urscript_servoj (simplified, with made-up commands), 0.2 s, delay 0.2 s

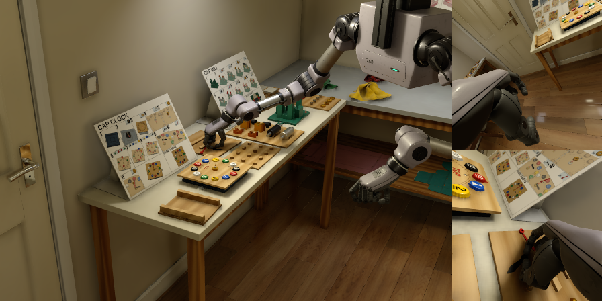R joints -3 36 77 24 -38 20, 454 -564 10, 5 -1 -100, 94 -35 5, 1, tips 15 33 108, 22 56 110, 5 44 68, -12 41 61, -27 39 55. L joints -9 39 127 45 -73 -7, 420 330 173, 0 0 -100, -87 50 0, 28, tips 16 -17 109, 24 -76 110, 5 -43 74, -11 -40 65, -27 -38 59. Torso joints 619. Base. Camera 1546 1363 1037, -47 -78 -42, -86 51 0
right: servoj([-0.0502, 0.6211, 1.3496, 0.4247, -0.6697, 0.3496])
right: rq_move(251)
right: set_thumb([0.015, 0.033, 0.108])
right: set_index([0.022, 0.056, 0.110])
right: set_middle([0.005, 0.044, 0.068])
right: set_ring([-0.012, 0.041, 0.061])
right: set_little([-0.027, 0.039, 0.055])
left: servoj([-0.1557, 0.6755, 2.2081, 0.7874, -1.2692, -0.1179])
left: rq_move(181)
left: set_thumb([0.016, -0.017, 0.109])
left: set_index([0.024, -0.076, 0.110])
left: set_middle([0.005, -0.043, 0.074])
left: set_ring([-0.011, -0.040, 0.065])
left: set_little([-0.027, -0.038, 0.059])
set_torso([0.619])
set_base([0.000, 0.000, 0.0000])

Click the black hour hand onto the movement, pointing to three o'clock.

right: servoj([-0.0799, 0.6815, 1.4765, 0.4979, -0.7440, 0.3160])
right: rq_move(253)
right: set_thumb([0.017, 0.046, 0.103])
right: set_index([0.021, 0.044, 0.103])
right: set_middle([0.005, 0.045, 0.065])
right: set_ring([-0.012, 0.042, 0.059])
right: set_little([-0.027, 0.039, 0.053])
left: servoj([-0.1546, 0.6745, 2.2079, 0.7872, -1.2702, -0.1182])
left: rq_move(182)
left: set_thumb([0.016, -0.018, 0.108])
left: set_ring([-0.012, -0.040, 0.066])
set_base([0.000, 0.000, -0.0001])
